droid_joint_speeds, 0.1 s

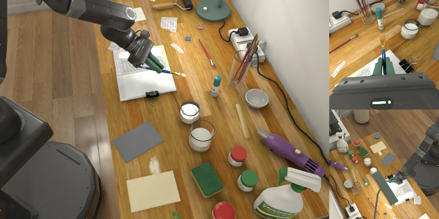R joints 30 42 82 119 -35 93, 542 -373 79, 19 -69 -70, -97 -23 -4, 10. Torso joints 356. Camera -77 -783 871, 48 30 -82, 53 -85 0

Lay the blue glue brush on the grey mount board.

[0.36, -0.37, 0.50, -0.44, 0.61, -0.20, 0.94, 0.000]
